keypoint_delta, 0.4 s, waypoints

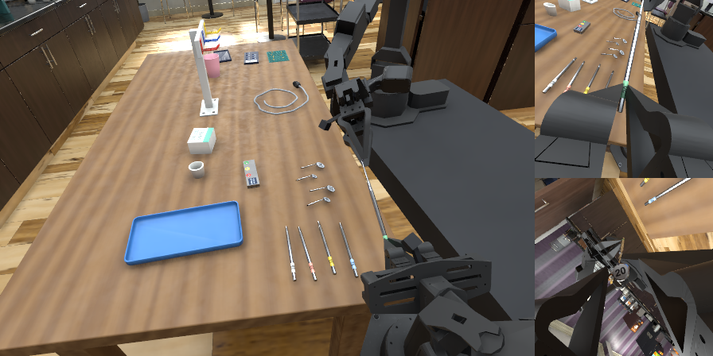R 142 321 424, 13 48 -87, 28 82 50, 37. L 155 390 288, -12 43 89, 99 -2 14, 5. Camera 1315, -5 64 76, 100 7 0

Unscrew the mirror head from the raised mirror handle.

R500500500494506503505493497 L500500500495500499504500500
